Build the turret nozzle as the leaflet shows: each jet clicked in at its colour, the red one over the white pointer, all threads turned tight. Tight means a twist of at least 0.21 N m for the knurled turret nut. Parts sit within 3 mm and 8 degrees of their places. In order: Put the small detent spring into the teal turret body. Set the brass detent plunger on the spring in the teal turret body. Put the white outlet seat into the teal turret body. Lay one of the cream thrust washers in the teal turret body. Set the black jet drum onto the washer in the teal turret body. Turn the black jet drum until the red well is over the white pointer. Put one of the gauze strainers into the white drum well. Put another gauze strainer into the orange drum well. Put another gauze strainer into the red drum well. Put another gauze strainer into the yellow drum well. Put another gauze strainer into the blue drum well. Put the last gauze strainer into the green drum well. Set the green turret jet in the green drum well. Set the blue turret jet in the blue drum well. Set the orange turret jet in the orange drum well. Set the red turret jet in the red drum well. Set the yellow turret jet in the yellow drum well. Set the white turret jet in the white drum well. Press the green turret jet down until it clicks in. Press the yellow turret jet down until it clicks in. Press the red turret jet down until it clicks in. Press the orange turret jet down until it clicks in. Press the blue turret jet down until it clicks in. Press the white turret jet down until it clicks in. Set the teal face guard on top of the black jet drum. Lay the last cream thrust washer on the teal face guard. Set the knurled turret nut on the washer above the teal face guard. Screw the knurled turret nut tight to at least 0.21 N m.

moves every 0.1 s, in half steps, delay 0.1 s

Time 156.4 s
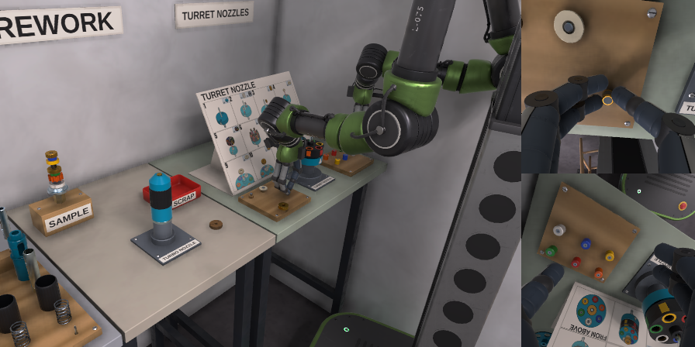C527 R581617553500600500488500401088t500447645i512552647m488552647e657554500 L526641501500600500567500574005t500512645i512491646m488488646e565565421

L500420562500522500500
L501418579500528500500
L503420593500534500500
L507426597500536500500
L518434601498540499500
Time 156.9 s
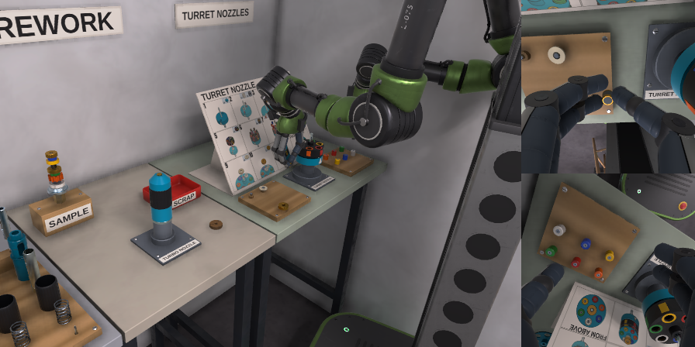C527 R582617553500600500488500401088t500447645i512552647m488552647e657554500 L526626514499600500578500562005t500512645i512491646m488488646e559564431

L529444600501540498500
L544460594501542498500
L556476583501542498500
L568492565500540500500
L572502547500536500500
